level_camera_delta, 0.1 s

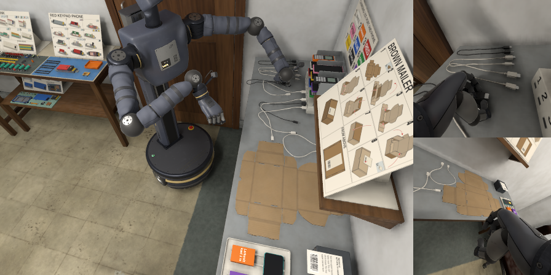R -14 835 776, 0 100 0, 68 0 -73, 12, tips 17 28 106, 17 66 108, 6 44 74, -10 40 66, -22 39 60. L 432 1028 1257, 41 90 15, 35 0 -94, 12, tips 19 -28 106, 18 -67 107, 6 -43 74, -10 -40 66, -21 -39 59. Base. Camera 1804, -5 77 63, 100 6 0

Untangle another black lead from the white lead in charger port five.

R501500500500500500501t500499500i500500500m500500499r500500500l501500499 L500504500500500500496t498495501i500504501m500500500r500500500l500500499 B500500500
